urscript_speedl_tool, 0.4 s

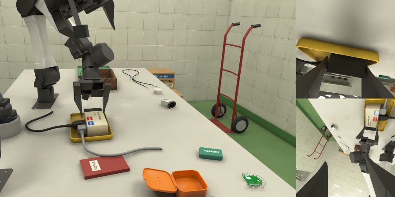R -112 49 609, 22 64 73, -86 49 -17, 75. L -176 334 842, 18 70 -69, 96 1 26, 69. Camera 358, 1 31 95, 100 -4 0

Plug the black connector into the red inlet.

speedl(in_tool([0.000, 0.000, 0.000, 0.00, 0.00, 0.00]), a=5) # right
rq_move(0) # right
speedl(in_tool([-0.134, 0.035, -0.130, -0.15, -0.16, 0.13]), a=5) # left
rq_move(21) # left
